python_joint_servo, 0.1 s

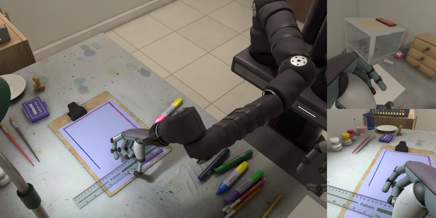R joints -52 106 -90 66 43 47 110, 785 -120 766, 57 1 -82, 1 -100 -1, 28, tips 15 11 122, 16 73 122, 7 35 80, -9 33 70, -22 32 62. L joints -60 -5 -55 132 75 -37 -20, 540 260 922, 64 -30 -71, -42 -91 0, 11, tips 16 -22 140, 15 -62 141, 6 -35 80, -9 -32 70, -22 -32 62. Torso joints 393. Camera 1009 310 1523, -45 -50 -74, -75 66 0
right.servo_j([-0.911, 1.842, -1.577, 1.154, 0.755, 0.822, 1.921])
right.gripper.move(0.028)
right.move_thumb(0.015, 0.011, 0.122)
right.move_index(0.016, 0.073, 0.122)
right.move_middle(0.007, 0.035, 0.080)
right.move_ring(-0.009, 0.033, 0.070)
right.move_little(-0.022, 0.032, 0.062)
left.servo_j([-1.053, -0.087, -0.966, 2.300, 1.311, -0.637, -0.342])
left.gripper.move(0.011)
left.move_thumb(0.016, -0.022, 0.140)
left.move_index(0.015, -0.062, 0.141)
left.move_middle(0.006, -0.035, 0.080)
left.move_ring(-0.009, -0.032, 0.070)
left.move_little(-0.022, -0.032, 0.062)
torso.move(0.393)

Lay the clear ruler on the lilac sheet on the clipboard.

right.servo_j([-0.911, 1.848, -1.574, 1.155, 0.757, 0.818, 1.926])
right.move_thumb(0.014, 0.010, 0.121)
right.move_middle(0.007, 0.035, 0.079)
right.move_ring(-0.009, 0.032, 0.069)
left.move_thumb(0.015, -0.022, 0.140)
left.move_index(0.015, -0.061, 0.141)
left.move_ring(-0.009, -0.032, 0.069)
